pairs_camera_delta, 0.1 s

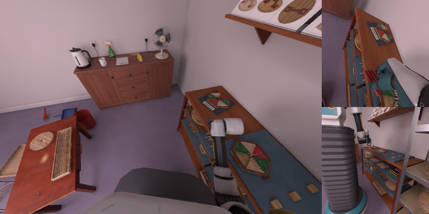R 367 178 685, 2 78 62, 48 -55 68, 0, tips 20 27 128, 20 41 64, 6 36 73, -13 107 121, -19 34 63. Base. Camera 1559, 0 -66 -76

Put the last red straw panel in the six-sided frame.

position x=+1 y=+0 z=+0 thumb thumb_x=-2 thumb_y=+7 thumb_z=-1 index index_x=+0 index_y=+0 index_z=+0 middle middle_x=+0 middle_y=-1 middle_z=+1 ring ring_x=+1 ring_y=-7 ring_z=+2 little little_x=+0 little_y=+0 little_z=-1 | base forward=+34 left=+11 turn_left=-6.9
